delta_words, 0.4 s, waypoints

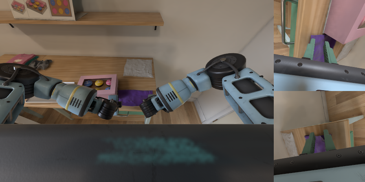R 125 538 327, 33 72 61, -1 65 -76, 24. L -133 534 322, 0 76 65, -2 -65 76, 24. Base. Head 0 52. Camera 574, 0 79 62, 100 0 0

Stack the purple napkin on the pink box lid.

R up 15 near 13 tipaway 0 L up 15 near 13 tipaway 0 E500500
